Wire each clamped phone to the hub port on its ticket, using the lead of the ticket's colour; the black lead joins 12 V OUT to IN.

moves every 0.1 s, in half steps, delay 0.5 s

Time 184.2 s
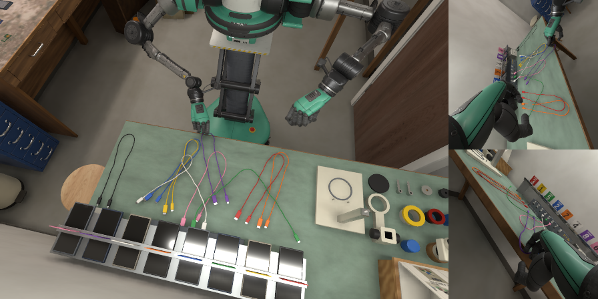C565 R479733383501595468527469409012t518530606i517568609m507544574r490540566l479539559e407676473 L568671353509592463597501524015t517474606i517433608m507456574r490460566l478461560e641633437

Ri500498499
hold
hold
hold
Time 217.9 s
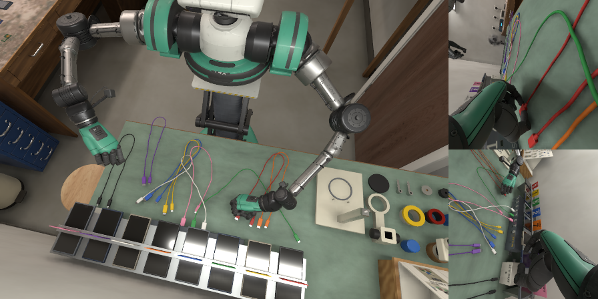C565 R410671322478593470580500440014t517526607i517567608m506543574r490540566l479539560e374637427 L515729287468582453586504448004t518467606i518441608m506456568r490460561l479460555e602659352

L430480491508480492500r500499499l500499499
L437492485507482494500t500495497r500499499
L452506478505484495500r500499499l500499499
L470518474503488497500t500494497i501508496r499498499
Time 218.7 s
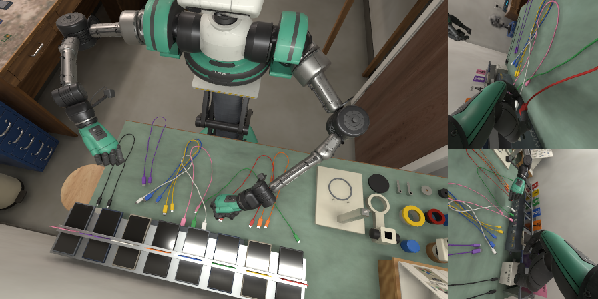C565 R410671322478593470580500440014t517526607i517567608m506543574r490540566l479539560e374637427 L498716283483587454594500466004t517467607i518441608m506455563r490458556l478459551e594651343

L502502498
hold
hold
hold
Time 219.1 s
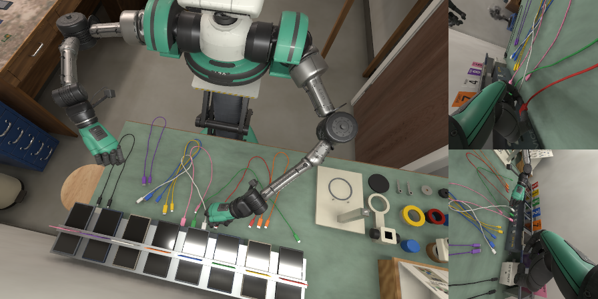C565 R410671322478593470580500440014t517526607i517567608m506543574r490540566l479539560e374637427 L495721277486588455595500470004t518467607i518441608m506455563r489457556l478458551e586654340

L500492498497502503500
L499488494495502505500e504494501
L499488494497502503500
L499492494497502503500
hold
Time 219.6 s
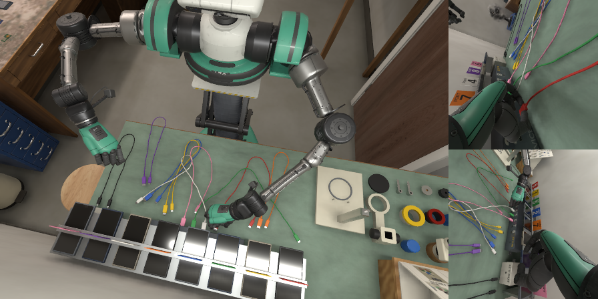C565 R410671322478593470580500440014t517526607i517567608m506543574r490540566l479539560e374637427 L495722277486588455595500470005t517467607i518441608m506455563r489457556l478458551e585655339

L502500498
hold
hold
hold
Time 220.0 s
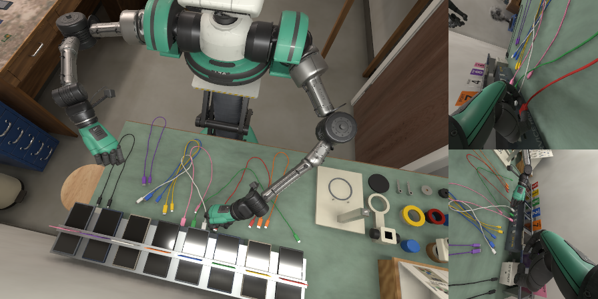C565 R410671322478593470580500440014t517526607i517567608m506543574r490540566l479539560e374637427 L494719275483587453595501468005t517467607i518441608m506455563r489457556l478458551e585654339

hold
L500500500500498500500
L499500496
L499498494
L499498494
L499500494
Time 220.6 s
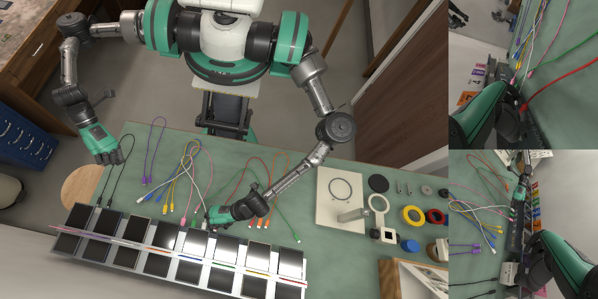C565 R410671322478593470580500440014t517526607i517567608m506543574r490540566l479539560e374637427 L494719275482586452595502468005t517467607i518441608m506455563r489457556l478458551e585654340

L499500494
hold
L499500496t499495497i501508496
Lt499493496i502509495
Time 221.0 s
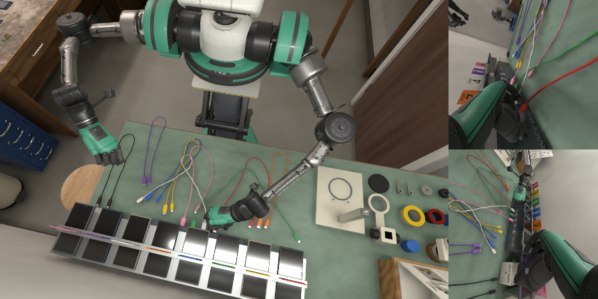C565 R410671322478593470580500440014t517526607i517567608m506543574r490540566l479539560e374637427 L494719274483586452595502469005t517467607i518441608m506455563r489457556l478458551e585654339

Lt499492496i502510495
Lt500491495i502511494
Lt500490495i502512493
Lt500487493i503515491
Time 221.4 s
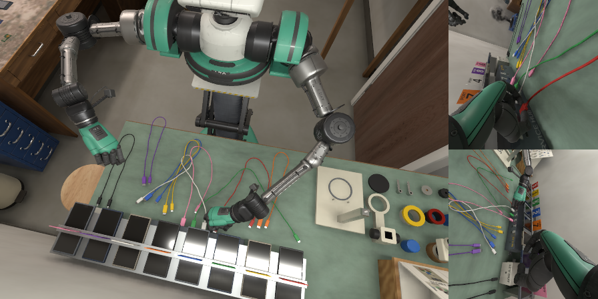C565 R410671322478593470580500440014t517526607i517567608m506543574r490540566l479539560e374637427 L494719274483586452595502469005t518467606i518441608m506455563r489457556l478458551e584654339

L500500498498498500500t501482489i504519487
L498500498496496501500t501481489i504520487
L498500498495496503500t502480488i504521486
L497500497495496503500
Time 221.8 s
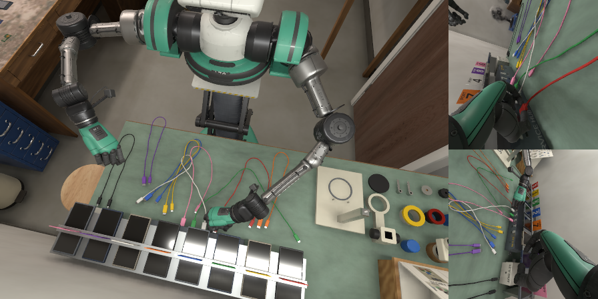C565 R410671322478593470580500440014t517526607i517567608m506543574r490540566l479539560e374637427 L494719273483586452595502469004t517467606i518441608m506455563r489457556l478458551e584654339

L499502494496496501500
L498500492496496501500
L500500490
L499500488
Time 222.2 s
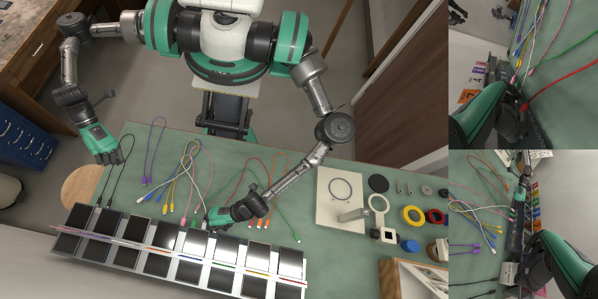C565 R410671322478593470580500440014t517526607i517567608m506543574r490540566l479539560e374637427 L494719273483585450596502470004t517467606i519441608m506455563r489457556l478458551e585654339

hold
L500500490
hold
hold
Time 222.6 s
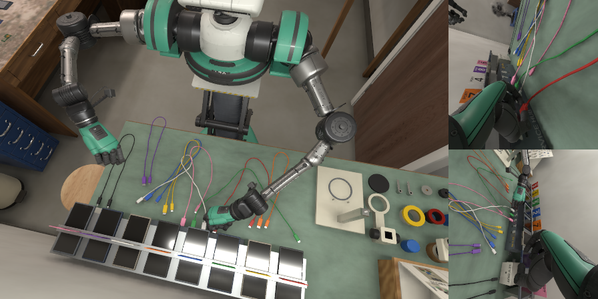C565 R410671322478593470580500440014t517526607i517567608m506543574r490540566l479539560e374637427 L493719273483583447596502473004t518467607i518441608m506455563r489457556l478458551e586654340

L498500490498498500500
L498500490494498501500
L497500488494496501500
L497500486494496501500
L497500484
L497502484
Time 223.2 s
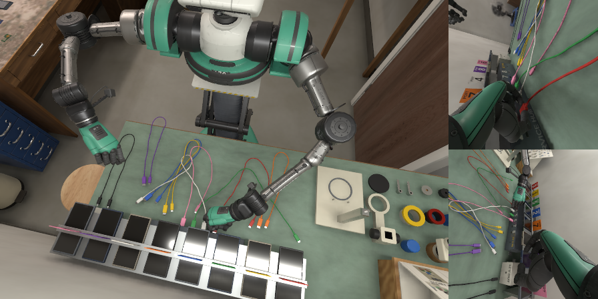C565 R410671322478593470580500440014t517526607i517567608m506543574r490540566l479539560e374637427 L493720273483583447596502473004t518467607i518441608m506455563r489457556l478458551e585654340

L499500488
hold
hold
L499500494t499489495i502511494
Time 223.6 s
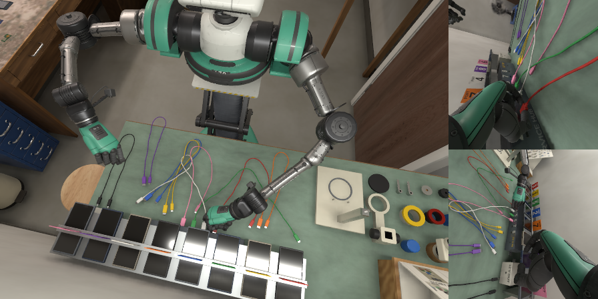C565 R411671322478593470580500440014t517526607i517567608m506543574r490540566l479539560e374637427 L493719272484581444597502474004t519467607i518441608m506455563r489457556l478458551e586654340

L499500496t500499500i500501500
L500500498t500501500i500499500
L500500502t500502500i500498500
L502500508t500503500i500497500
L503500516t500503500i500497500
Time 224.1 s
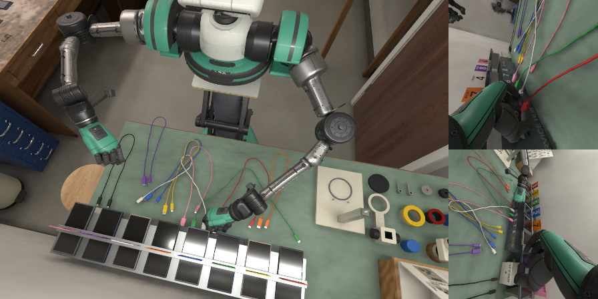C565 R410671322478593470580500440014t517526607i517567608m506543574r490540566l479539560e374637427 L493719271483581444597502474004t519467607i518441608m506455563r489457556l478458551e585655340

L505500521502498500500t500503500i500497500
L505502523506496499500t500501500
L504502520510492498500t500499500i500497500m500500502r500501501l500501501e505486497
L503502514512492499500t499498500i499499500m500501506r500501502e501486496
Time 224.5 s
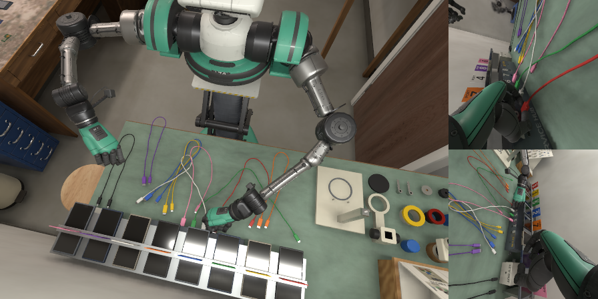C565 R410671322478593470580500440014t517526607i517567608m506543574r490540566l479539560e374637427 L493719271484581444597502475006t519468607i518440608m506455563r489457556l478458551e586654340

L501502506508494500500r500502506l501502505e499492496
L500500502504498499500m500500506r500501504l501501504
Lm500500506r500501506l501501506
Lr500501505
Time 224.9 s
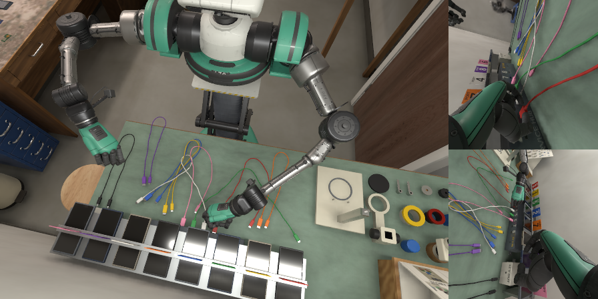C565 R410671322478593470580500440014t517526607i517567608m506543574r490540566l479539560e374637427 L494719275485582445597502476011t519472607i518437608m506455563r489457556l478458551e588653340

Lt499500499m500500503l501501504
Ll500500502
Lt499497500i500503500r500500501l500500501
L502502500t500495500i501506499
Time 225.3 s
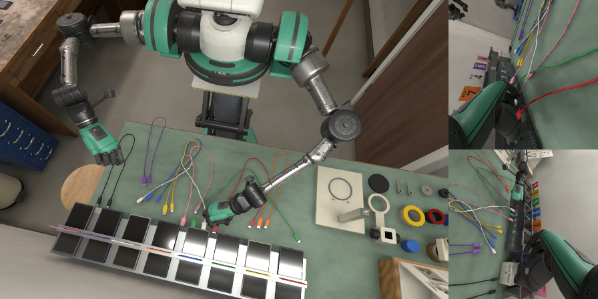C565 R410671322478593470580500440014t517526607i517567608m506543574r490540566l479539560e374637427 L494720277487585449598503481009t518470607i517436608m506456569r490459560l478460555e588651340

L502502502
L502502502i500505500
Li500503500
Lt500499500
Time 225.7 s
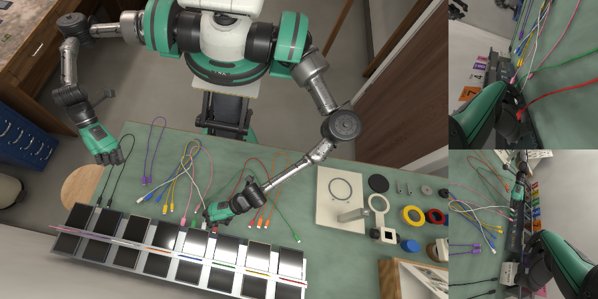C565 R410671322478593470580500440014t517526607i517567608m506543574r490540566l479539560e374637427 L494720277487585449598503480009t517470606i517436608m507456574r490460565l478461559e588651340

hold
L500500498t500497498i501505498r500500499l501500499
L499500496t500499500i500500499r501500500l501500500
L499500494t500497498i500503498
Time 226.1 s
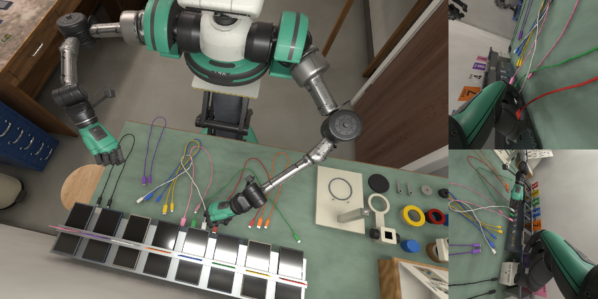C565 R410671322478593470580500440014t517526607i517567608m506543574r490540566l479539560e374637427 L494721278487585449598503480001t518465606i518442608m507456574r490460566l478461560e588651340

L499498494t500500501i500497501r500500501
L499498494
L498498492
L498498490i499499501
L499498486t499501501
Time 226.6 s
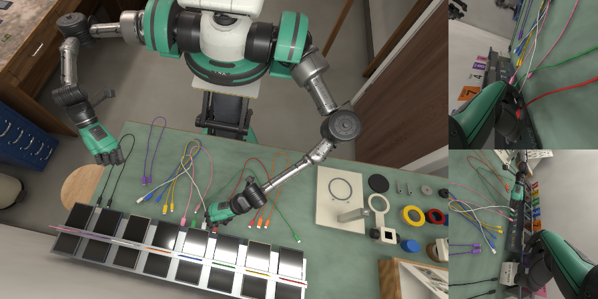C565 R410671322478593470580500440014t517526607i517567608m506543574r490540566l479539560e374637427 L494721277487585449598503480000t518463605i519445607m507456574r490460565l479461559e588651340

L498498482
L499498478t498501501
L500500482
L500500482i499499502
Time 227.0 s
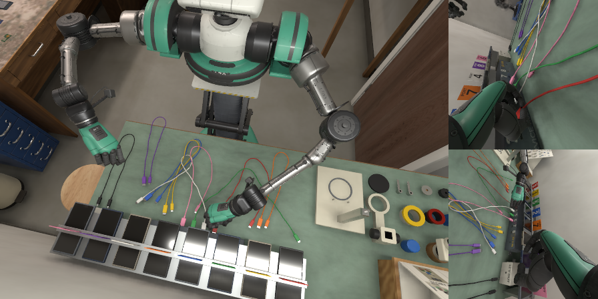C565 R410671322478593470580500440014t517526607i517567608m506543574r490540566l479539560e374637427 L494721276487585450598503480000t518462606i519443607m507456574r490460566l479461559e587652340

Lt497501502
hold
Lt497501502i499498503
hold
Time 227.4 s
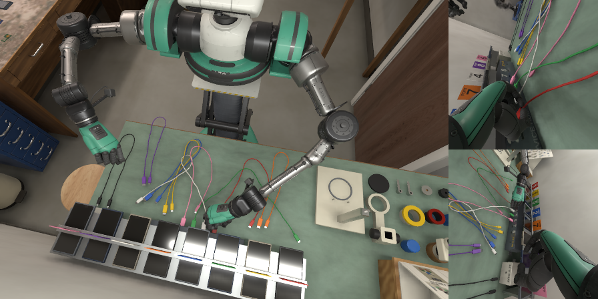C565 R410671322478593470580500440014t517526607i517567608m506543574r490540566l479539560e374637427 L494720275487585450598503480000t519463606i519443607m507456574r490460566l479461560e586652339

Lt496502502
hold
R501502496t500497500i500503500 L502500481t495505502i498494503
R507506496502498500500t499492500i499508500 L504500489t495512502i497487502
R516510500502496498500t498487504i498513504 L503500495t494516502i497483502
R530516506501494496500t497485511i498516512 L502500502t495517501i497483501
R539520510503492493500t499486515i499513516 L502500508t500505499i498491500
R551526515504486491500t502490513 L503492512t503497499i499497500
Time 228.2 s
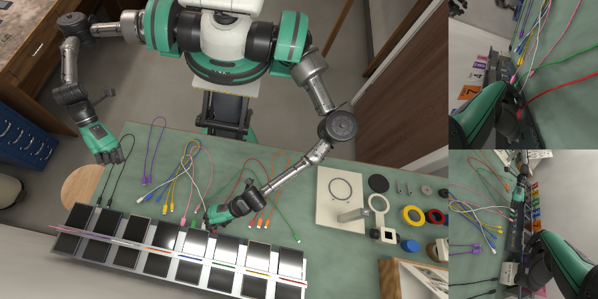C565 R411671322478593470580500440014t517526607i517567608m506543574r490540566l479539560e374637427 L494720275487586450598503480000t519463606i519444607m507456574r490460566l479461560e586653339

R561530517506482489500i500504505 L505478513i500503500
R570534519507478486500t501499502 L514464515502498500500i501506499
R576536520509474484500t500499501 L522454518502496500500t501498499
R576536520511470483500 L537446518502492500500i501504499
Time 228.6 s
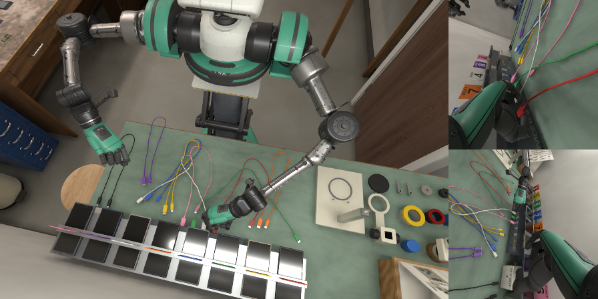C565 R414673323480593470582499442033t515514611i515581614m506543574r490540566l479539560e374637427 L494720275487585449598503480020t514477608i517429609m507456574r490460566l479461560e587652339

R574536520513468483500t498499500 L551440517503488497500e548458522
R574536520513468483500 L566438518505484497500i500501500
R574536520515470484500t499500500 L576436518508482498500
R574536520517470486500 L582436517510480498500
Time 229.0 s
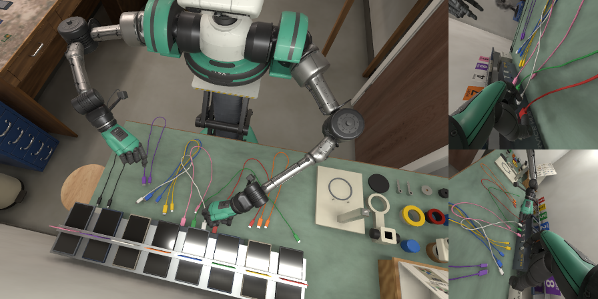C565 R425678326489595471587495451048t517504624i515590625m506543574r490540566l479539560e374640425 L495717277487585449598503481018t516475607i516428609m507456574r490460566l479461560e590650340

R574536520517468486500 L585436516510478498500
R574536518518468488500e529544444 L585438516510478498500
R574536520518468490500e534540441 L584438516510478498500
R574536520518470490500 L577440516508480498500
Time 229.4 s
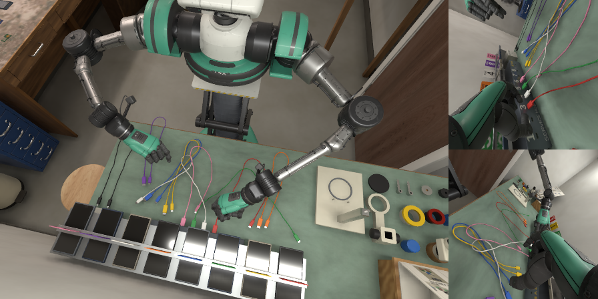C565 R444687332509598481595486474049t515504625i515591625m506543574r490540566l479539560e376648417 L506704282493587451599502489014t517473606i517433607m507456574r490460566l479461560e601642346

R577540522519470492500 L571446513508482498500
R572544521517474494500 L564452510506486499500
R565544516516478497500 L556458510506488499500
R554548513512480497500 L545466508504492499500
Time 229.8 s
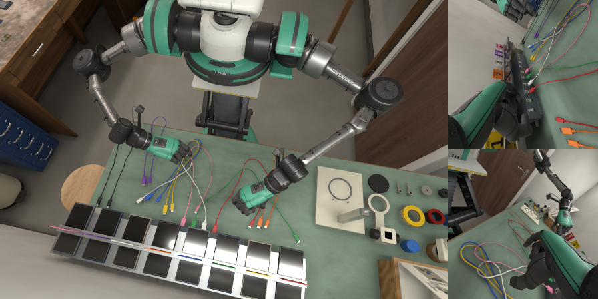C565 R461695337521598497597478494049t515503625i515591625m506543574r490540566l479539560e382659406 L524690286501590456600502505014t517473606i517433608m507456574r490460566l479461560e613636358

R541550511510484498500 L536472506502494500500
R526550508508490498500 L528478504502496500500
R515544505504494499500 L517484504
R509536502 L509492502
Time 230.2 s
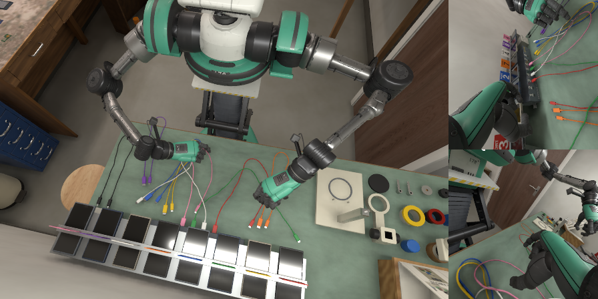C565 R477704342526595516595472512049t515503625i515591625m506543574r490540566l479539560e391668394 L540678290507592461598501519014t517473606i517433608m507456574r490460566l479461560e621633369

R502528502
R500522500500500500500 L500500500
R500518500
R502510510e496498501
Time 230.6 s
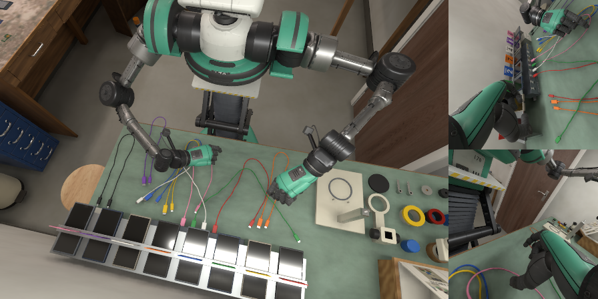C565 R486713345525593526593470521049t515503625i515591625m506543574r490540566l479539560e400675388 L548673292508592463597501523014t517473606i517433608m507456574r490460566l479461560e623632375

R506502517
R508502525
R511502530
R512502536
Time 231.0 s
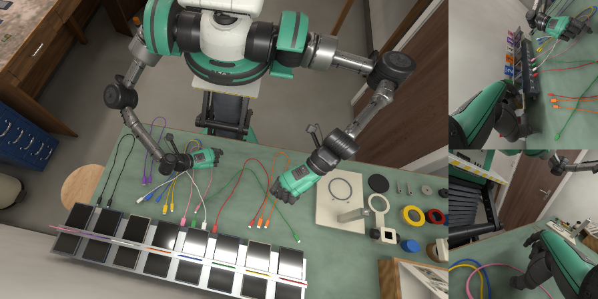C565 R487721346525593528592469522049t515503625i515591625m506543574r490540566l479539560e403677388 L550671292509593463597500524014t517473606i517433608m507456574r490460566l479461560e624632376

R513502540
R513502542
R516502544t502500499
R516502544
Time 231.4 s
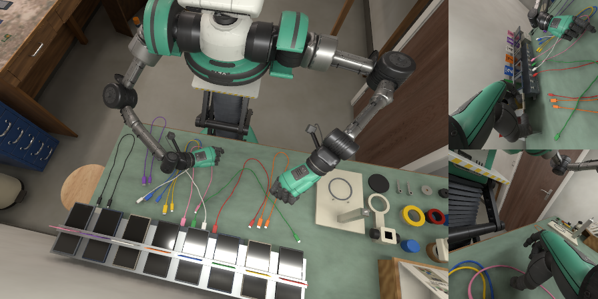C565 R488722348524593527593469522049t514503625i515591625m506543574r490540566l479539560e402677389 L550671292509593463597500524014t517473606i517433608m507456574r490460566l479461560e624632376

R516502544
R516502544t502500500
R513502540
R512502536
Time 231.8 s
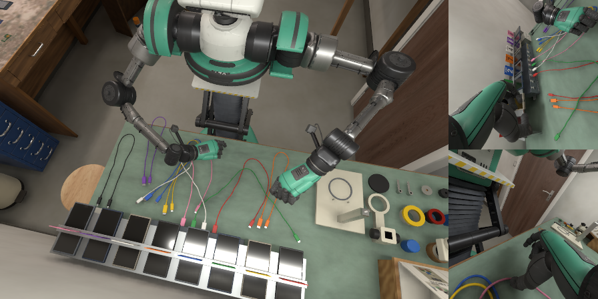C565 R491722356524593527593470523049t514503625i515591625m506543574r490540566l479539560e400678393 L550671292509593463597500524014t517473606i517433608m507456574r490460566l479461560e624632376

R511502532t502501501
R510502528
R507500523e493496506
R503496512
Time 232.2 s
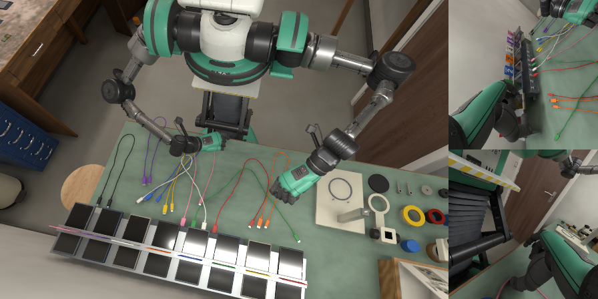C565 R494722365524593527593469522049t515503624i515591625m506543574r490540566l479539560e398679397 L550671292509593463597500524014t517473606i517433608m507456574r490460566l479461560e624632376

R500488498
R496474491
R495460489
R495450489t499500500
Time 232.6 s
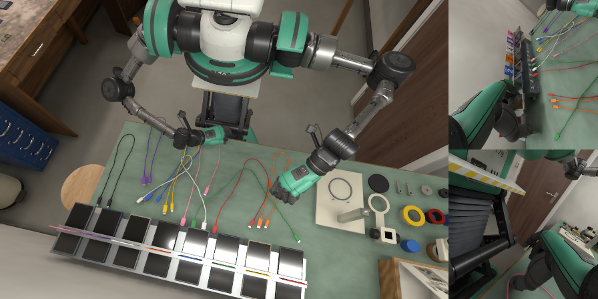C565 R497722372524593527593469523049t515503624i515591625m506543574r490540566l479539560e397679399 L550671292509593463597500524014t517473606i517433608m507456574r490460566l479461560e624632376

R496446491
R496456493
R499472496
R499486496
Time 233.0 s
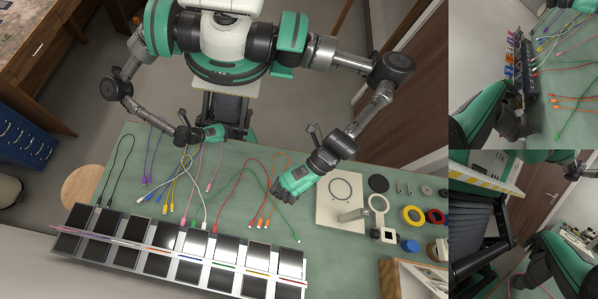C565 R497720373524593528592469522049t516504624i515591625m506543574r490540566l479539560e396678399 L550671292509593463597500524014t517473606i517433608m507456574r490460566l479461560e624632376

hold
hold
hold
R500488502t500502497i500494492
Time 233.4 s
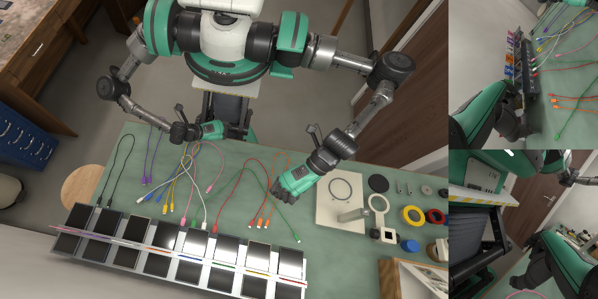C565 R496710371525593528592469522048t516504624i515591625m506543574r490540566l479539560e395675396 L550671292509593463597500524014t517473606i517433608m507456574r490460566l479461560e624632376

R500476502t500507490i501488483
R500458500t500511483i501489484
R500442500t500509485i501491490
R500430500t501510491i502490497
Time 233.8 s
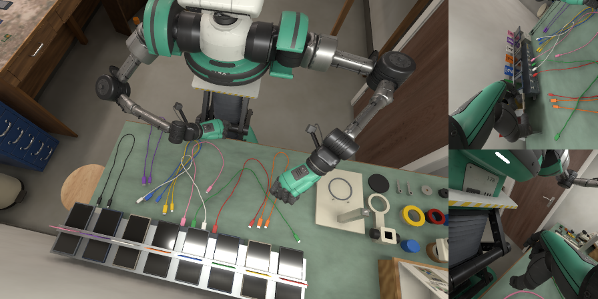C565 R496708370525593528592469522048t516504624i515591625m506543574r490540566l479539560e395674396 L550671292509593463597500524014t517473606i517433608m507456574r490460566l479461560e624632376

R500428502t501510497i501489500e493474479
R500434502t501511499i500495500
R500446500t500505500i499500500
R500460500t500499499i501498498m500500499r500500499l500500499
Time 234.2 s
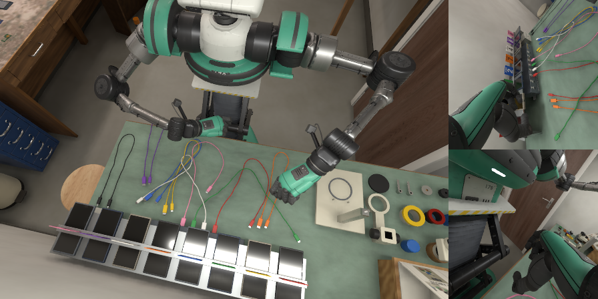C565 R496701370525593528592469522032t516514612i516578609m506543574r490540566l479539560e394673395 L550671292509593463597500524014t517473606i517433608m507456574r490460566l479461560e624632376

R500472500t499494500i500497500m500500501r499500500l501500500
R500484500t500501500r499500500
Ri500499501m500500501r500500501
Rt501504500
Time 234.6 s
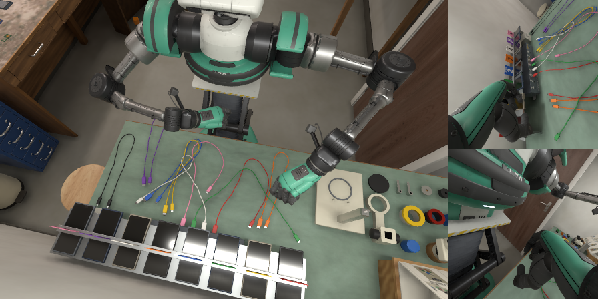C565 R496686370524593528592469522016t517525606i517568608m506543574r490540566l479539560e393668391 L550671292509593463597500524014t517473606i517433608m507456574r490460566l479461560e624632376

Ri500498499
Rt501501500i500500499
R500506490499506504500t500503499i500497499m500500499r500500499
R500518463496518511500t500501500i500501501
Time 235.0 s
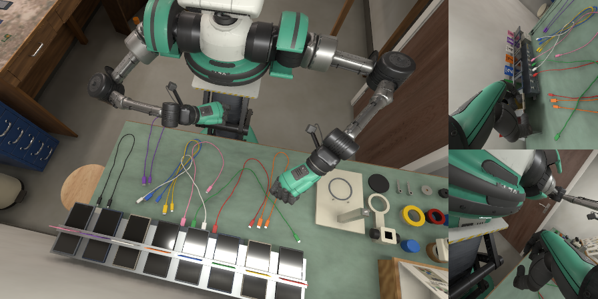C565 R496681370525593528592469522016t516524607i517566608m506543575r489540566l479539559e393666389 L550671292509593463597500524014t517473606i517433608m507456574r490460566l479461560e624632376

R498532429495534522500i500501501e502482481
R495542395492550528500e504472472
R487546366488562531500m500500501e505464468
R474540348482568531500e505462468
R463530344477568526500e506458470
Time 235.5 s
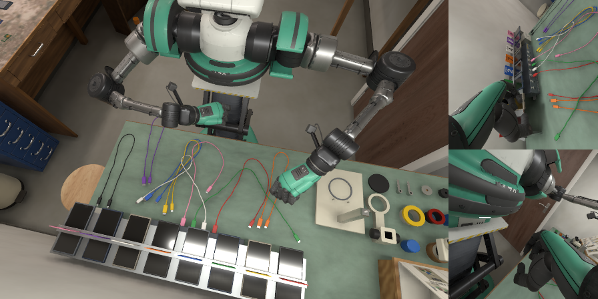C565 R496682369524593527593470521012t517527606i518565607m506543574r490540566l479539560e393666389 L550671292509593463597500524014t517473606i517433608m507456574r490460566l479461560e624632376

R458516358474560520500e505460474
R459504382474550514500e503464479
R469498417479534509500e501476487
R482496455487518505500e501486494
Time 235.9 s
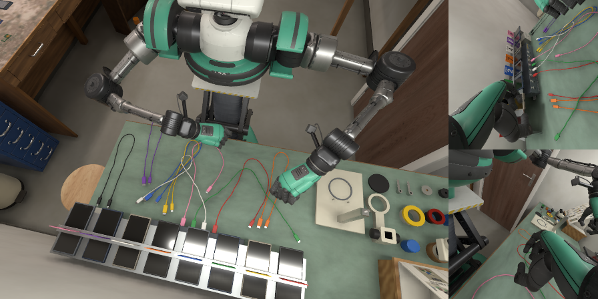C565 R494691348512598516599489489012t517528606i518566608m506543574r490540566l479539560e394661383 L550671292509593463597500524014t517473606i517433608m507456574r490460566l479461560e624632376

hold
hold
R500498500
hold
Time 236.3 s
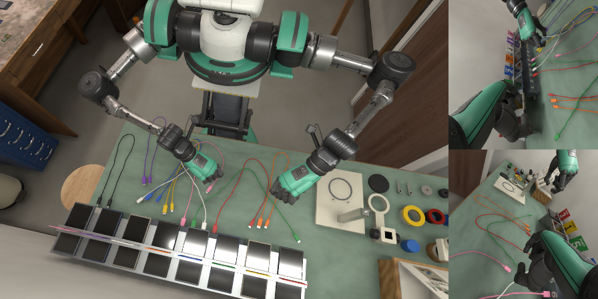C565 R487695320501600499588499452012t517528606i518566608m506543575r490540566l479539560e396653377 L550671292509593463597500524014t517473606i517433608m507456574r490460566l479461560e624632376

R500504500
R500514500
R500526500
R500540500
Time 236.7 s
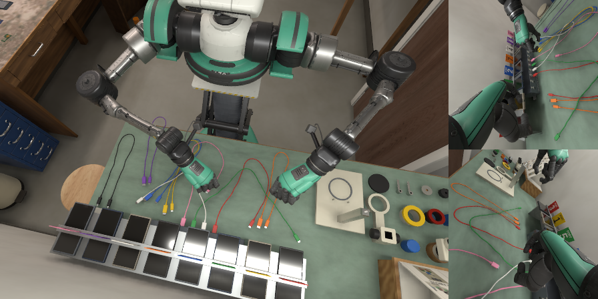C565 R484695311497600492581497442012t517528606i518566608m506543575r490540566l479539560e396651377 L550671292509593463597500524014t517473606i517433608m507456574r490460566l479461560e624632376

R500556500
R500568500
R500568500
R500558500498502498500
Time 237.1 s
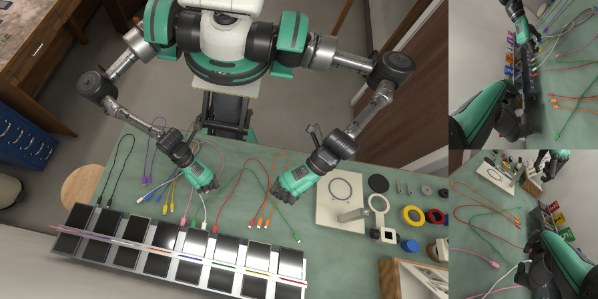C565 R484697311497600491581497442012t517528606i518566608m506543575r490540566l479539560e396652377 L550671292509593463597500524014t517473606i517433608m507456574r490460566l479461560e624632376

R500548500
R500536500500500500500
R500522500
hold
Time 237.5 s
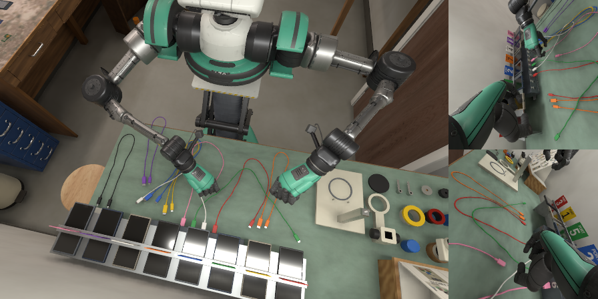C565 R484708311497600492581497442012t517528606i518566608m506543575r490540566l479539560e397657378 L550671292509593463597500524014t517473606i517433608m507456574r490460566l479461560e624632376

R500502502
hold
hold
hold
